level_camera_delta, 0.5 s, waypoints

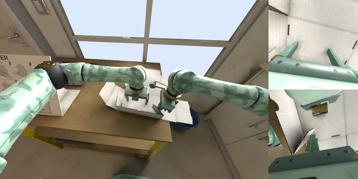R 128 418 256, -20 98 4, 22 1 98, 0. L 16 435 322, 3 99 13, 97 0 -23, 101. Base. Camera 1251, 0 72 69, 100 0 0

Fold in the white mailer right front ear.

R505493503496520501500 L499512500500499500502 B500500500
